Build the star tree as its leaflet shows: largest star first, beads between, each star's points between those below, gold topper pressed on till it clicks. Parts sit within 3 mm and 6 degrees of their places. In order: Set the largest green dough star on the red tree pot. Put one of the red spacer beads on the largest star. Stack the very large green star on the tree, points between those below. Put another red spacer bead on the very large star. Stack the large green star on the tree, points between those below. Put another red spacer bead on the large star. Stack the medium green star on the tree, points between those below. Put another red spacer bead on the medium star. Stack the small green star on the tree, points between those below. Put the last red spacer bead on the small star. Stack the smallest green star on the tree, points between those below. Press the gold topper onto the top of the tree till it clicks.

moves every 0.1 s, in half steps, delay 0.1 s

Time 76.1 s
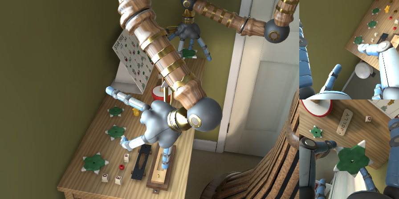C538 R544708625500600501548499588100t500440678i630500670m500560679r371500670e639657590 L486668434440563550557491581075t500547679i645500658m500453679r355500659e482556462

R446438428499502501500e475466628
R443446425499502501500e456460618
R442452423497502500500e436454606
R439458420496502501500e421448592
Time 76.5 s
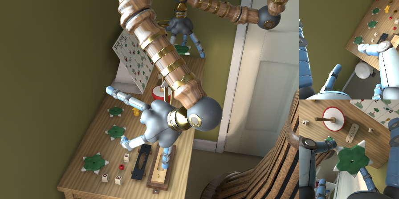C538 R533697611500600502549498587099t500440678i630500670m500559679r371500670e634652609 L486668434440563550557491581075t500547679i645500658m500453679r355500659e482556462

R438464419497502503500e412442579
R439478420497502503500e411450551
R444492426497502503500e422468511
R462508448e449488492
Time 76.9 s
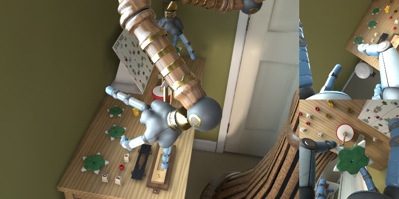C538 R518690592501600502551498586099t500441678i630500670m500559678r371500670e612640624 L486668434440563550557491581075t500547679i645500658m500453679r355500659e482556462

R480518472
R493512493
hold
hold
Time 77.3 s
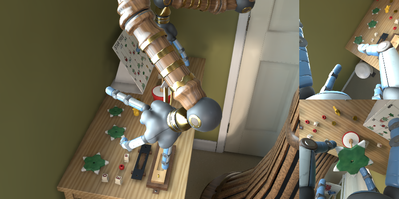C538 R513693586501600501551499586099t500441678i630500670m500559678r371500670e609640622 L486668434440563550557491581075t500547679i645500658m500453679r355500659e482556462

hold
hold
hold
hold
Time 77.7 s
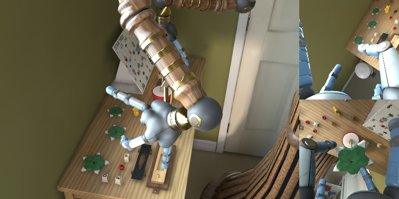C538 R513693586500600500551500586099t500441678i630500670m500559678r371500670e610640623 L486668434440563550557491581075t500547679i645500658m500453679r355500659e482556462

hold
hold
R505510503500502500500
R507522505499504499500
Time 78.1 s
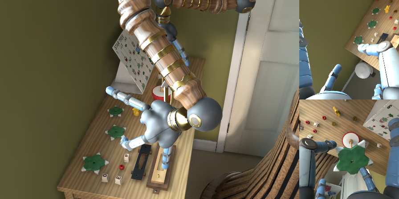C538 R513694586500600500552500585099t500441678i630500670m500559678r371500670e610640622 L486668434440563550557491581075t500547679i645500658m500453679r355500659e482556462

R507524505499504499500
R505520503
R504516502
R504510502
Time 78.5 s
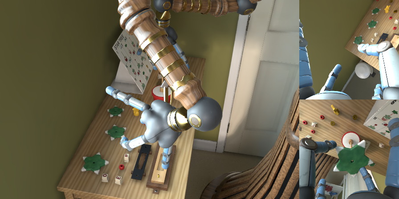C538 R514699587501600500553500585098t500441678i630500670m500559678r371500670e611642621 L486668434440563550557491581075t500547679i645500658m500453679r355500659e482556462

R504504502
hold
hold
hold
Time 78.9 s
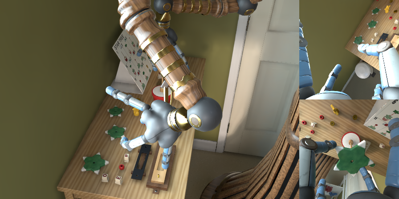C538 R514700587501600500553500585098t500441678i630500670m500558678r371500670e612642620 L486668434440563550557491581075t500547679i645500658m500453679r355500659e482556462

hold
R504498502
Rt500504500
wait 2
R504510502e498496504
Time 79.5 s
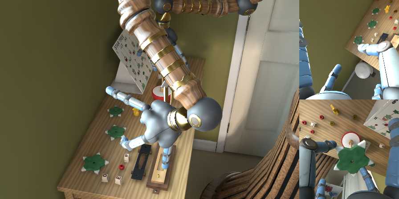C538 R514700587501600500553500585097t500441679i630500670m500558678r371500670e612642620 L486668434440563550557491581075t500547679i645500658m500453679r355500659e482556462

R504524502e500498500
R503536503e502504496
R503544503e503506492
R504548502e503506492
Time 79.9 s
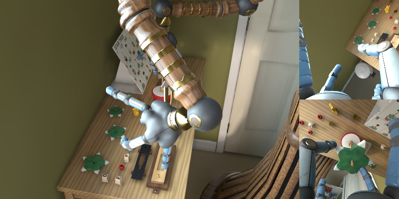C538 R514707587501600500553500585097t500441679i630500670m500558678r371500670e613643619 L486668434440563550557491581075t500547679i645500658m500453679r355500659e482556462

R506548500e503504492
R504548502m500497500e502504490
R504546502t500504499e499504490
R503548500e498504491
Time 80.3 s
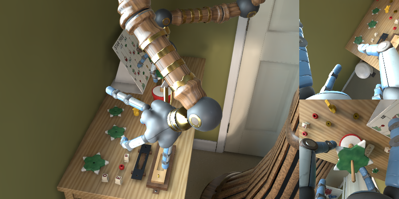C538 R514718587501600500553500585097t500441679i630500670m501557678r371500670e614644617 L486668434440563550557491581075t500547679i645500658m500453679r355500659e482556462

R503546500e498504491
R504536502e499502493
R504526502e499500496
R504512502t500503499e497500497
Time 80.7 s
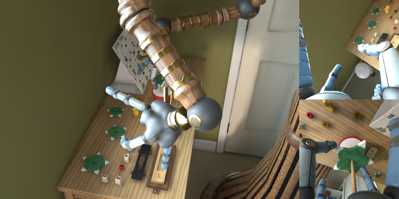C538 R514726587501600500553500585096t500441679i630500670m501557679r371500670e614645616 L486668434440563550557491581075t500547679i645500658m500453679r355500659e482556462

R504502502t500504499e497498500
Re496498501
hold
Rt500503500m499498500
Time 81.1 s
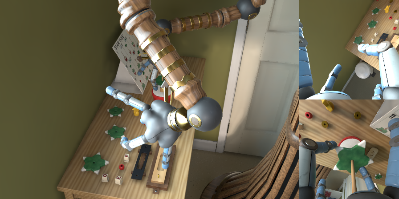C538 R514727587501600500553500585096t500441678i630500670m501557679r371500670e614645615 L486668434440563550557491581075t500547679i645500658m500453679r355500659e482556462

Rt500501500m500499500
Rt500499500m500501500
Rt500499500m500502500
Rt500498500m500503500
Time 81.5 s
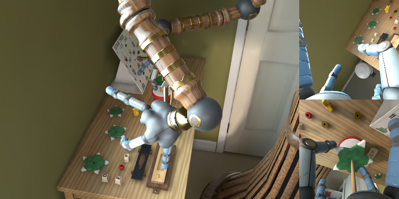C538 R514727587501600500553500585098t500440679i630500670m501558679r371500670e614645615 L486668434440563550557491581075t500547679i645500658m500453679r355500659e482556462

Rt500498500m500503500
Rt500494500i503500498m500507500r497500498
Rt500491500i509500494m500509500r491500494
Rt500493500i512500491r489500492
